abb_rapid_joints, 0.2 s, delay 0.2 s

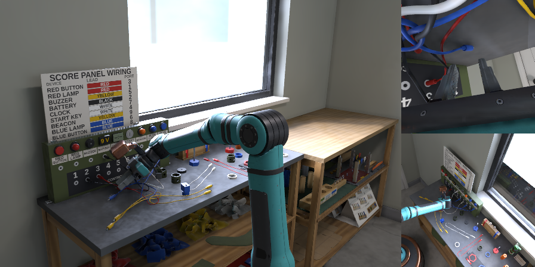R joints -3 3 110 57 61 -99, 710 195 909, 21 75 -63, -96 27 0, 36. Camera -524 739 1508, 76 -58 -28, -61 -80 1
MoveAbsJ [-2.7,3.3,110.4,57.1,61.2,-98.6], vmax, fine, tool0;
g_MoveTo 35.6;

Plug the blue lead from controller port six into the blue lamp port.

MoveAbsJ [-3.9,4.1,110.3,57.5,60.3,-98.8], vmax, fine, tool0;
g_MoveTo 36.2;
